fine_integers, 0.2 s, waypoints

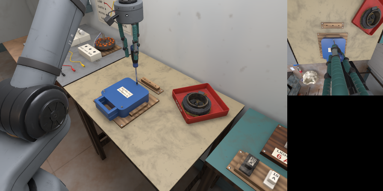R 671 40 229, -1 -2 -100, 35 -94 1, 36. Base. Camera 106 -282 594, 65 33 -68, 42 -91 -4
67087,4018,22925,30793,5480,-217,3595,0,0,0

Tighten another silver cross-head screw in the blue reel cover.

67534,4003,22525,31103,-3255,-329,0,4,0,3
